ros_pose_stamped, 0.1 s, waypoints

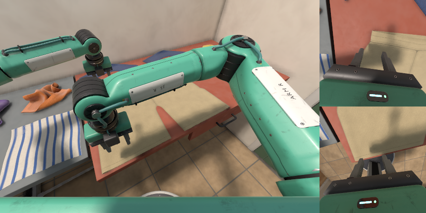R 321 137 914, -1 -1 -100, 41 -91 1, 52. L 675 288 906, 19 9 -98, 42 -91 -1, 51. Base. Head 0 48. Camera 134 2 1309, 67 0 -75, 0 -100 0
right_pose: {position: {x: 0.3210, y: 0.1370, z: 0.9137}, orientation: {x: 0.977, y: 0.212, z: -0.004, w: 0.006}}
right_gripper: {position: 0.0521}
left_pose: {position: {x: 0.6749, y: 0.2883, z: 0.9057}, orientation: {x: -0.971, y: -0.212, z: -0.105, w: 0.026}}
left_gripper: {position: 0.0510}
base: {forward: 0.0000, left: 0.0000, turn_left: 0.000}
head: {pan: -0.001, tilt: 0.839}

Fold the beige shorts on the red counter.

right_pose: {position: {x: 0.3050, y: 0.1710, z: 0.8959}, orientation: {x: 0.980, y: 0.197, z: -0.002, w: 0.000}}
right_gripper: {position: 0.0481}
left_pose: {position: {x: 0.6937, y: 0.2960, z: 0.8943}, orientation: {x: -0.964, y: -0.237, z: -0.117, w: 0.029}}
left_gripper: {position: 0.0480}
base: {forward: 0.0000, left: 0.0005, turn_left: -0.001}
head: {pan: -0.016, tilt: 0.839}
